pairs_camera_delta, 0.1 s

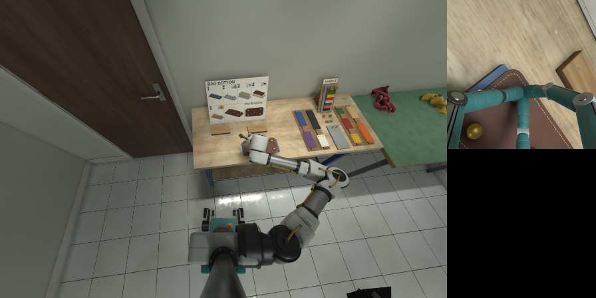R 167 -49 1017, -2 -6 100, 84 -54 -1, 0, tips 0 -3 199, 5 4 201, -5 5 200. Base. Camera 1782, 0 -44 -90

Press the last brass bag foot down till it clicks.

position x=+1 y=+0 z=-1 rotation rx=-0.5 ry=+0.0 rz=+0.0 thumb thumb_x=+0 thumb_y=+2 thumb_z=-1 index index_x=-7 index_y=-6 index_z=-3 middle middle_x=+4 middle_y=-5 middle_z=-2 | base forward=+0 left=+0 turn_left=+0.0
